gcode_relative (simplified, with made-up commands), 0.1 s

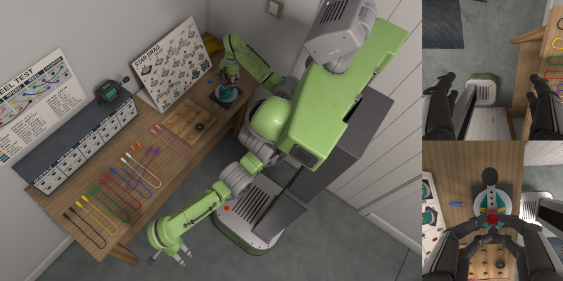R 464 -201 128, 1 0 -100, -100 1 -1, 16, tips 19 -16 146, 18 16 146, -18 5 143, -18 -6 143. L 151 567 190, 1 -1 -100, 100 0 1, 126, tips 18 74 147, 18 -74 147, -18 -74 147, -18 74 147. Base. Camera -26 639 1309, 26 -39 -88, -79 -62 4

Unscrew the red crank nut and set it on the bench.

T1 G91 G1 X-3.6 Y-1.6 Z0.0 A0.0 B0.0 C12.8 S0.7
